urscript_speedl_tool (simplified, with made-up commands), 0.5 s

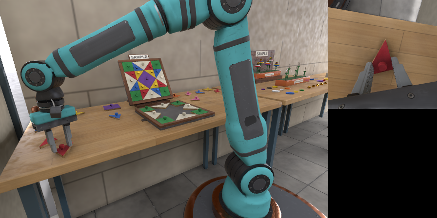R -343 262 497, 0 100 0, -63 0 -78, 36. Camera 286, -1 29 96, 100 4 0

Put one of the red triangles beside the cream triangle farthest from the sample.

speedl(in_tool([0.000, 0.000, 0.000, 0.00, -0.01, 0.00]), a=5)
rq_move(227)
